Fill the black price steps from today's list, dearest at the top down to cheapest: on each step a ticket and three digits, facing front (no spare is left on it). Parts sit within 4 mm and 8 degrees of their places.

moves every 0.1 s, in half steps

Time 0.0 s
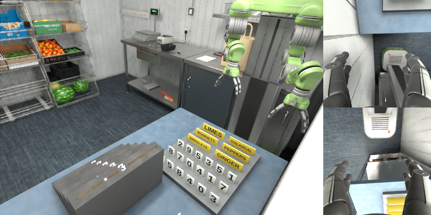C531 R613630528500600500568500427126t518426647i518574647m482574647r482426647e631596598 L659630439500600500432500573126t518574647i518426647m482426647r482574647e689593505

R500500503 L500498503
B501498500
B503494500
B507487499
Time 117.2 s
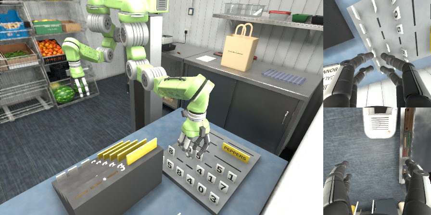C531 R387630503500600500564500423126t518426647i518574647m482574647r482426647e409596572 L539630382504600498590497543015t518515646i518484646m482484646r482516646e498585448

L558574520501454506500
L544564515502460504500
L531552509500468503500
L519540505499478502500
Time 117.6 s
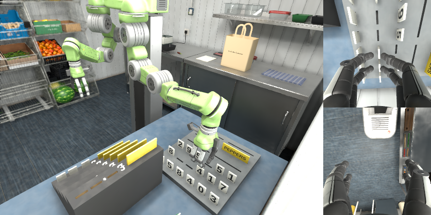C531 R387630503500600500564500423126t518426647i518574647m482574647r482426647e409596572 L549644385501600500574500567015t518515646i518484646m482484646r482516646e504588447

L509530505500488500500
L505518504
L500508503
hold
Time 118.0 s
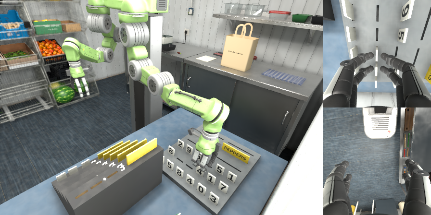C531 R387630503500600500564500423126t518426647i518574647m482574647r482426647e409596572 L551649385500600500570500571015t518515646i518484646m482484646r482516646e505589447

hold
hold
L499512502
L498526499t500499500i500502500m500502500r500499500
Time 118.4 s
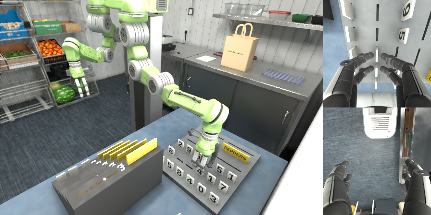C531 R387630503500600500564500423126t518426647i518574647m482574647r482426647e409596572 L551651385500600500570500571015t518515646i518484646m482484646r482516646e505590447

L498530499t500497499i500506498m500506498r500494498
L499524502t500499500i500501500m500501500r500499500
L500514503t500496499i500507498m500507498r500493498
Lt500501501i500498501m500498501r500502501
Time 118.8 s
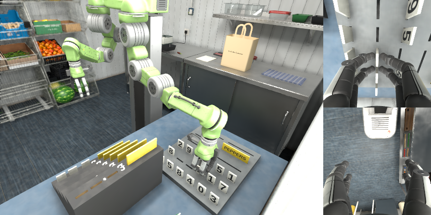C531 R387630503500600500564500423126t518426647i518574647m482574647r482426647e409596572 L551655385500600500570500571008t518513646i518489645m482489645r482511645e505592447

Lt500497499i500505498m500505498r500495498
Lt500500501i500500501m500500501r500500501
Lt500497501i500502501m500503501r500497501
L499498502i500501502
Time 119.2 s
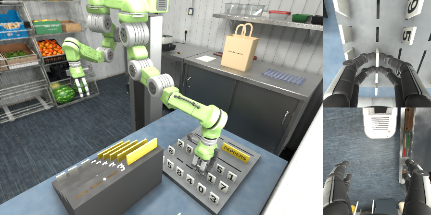C531 R387630503500600500564500423126t518426647i518574647m482574647r482426647e409596572 L551655385500600500570500571006t518511647i518490646m482490646r482510646e505592447

Lt500496501i500503501m500503501r500497501
Lt500495500i500505500m500505500r500496500
Lt500499500i500501500m500505500r500495500
Lt501493496i500510495m500508496r500492496
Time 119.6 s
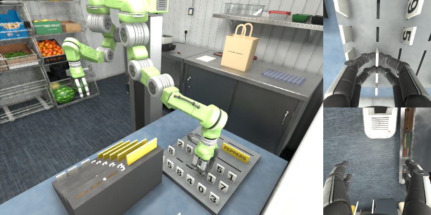C531 R387630503500600500564500423126t518426647i518574647m482574647r482426647e409596572 L551655385500600500570500571003t518510648i518490648m482493647r482507647e505592447

Lt501487493i500520490m500517491r500483491
Lt500481490i500527485m500524485r500476485
hold
hold
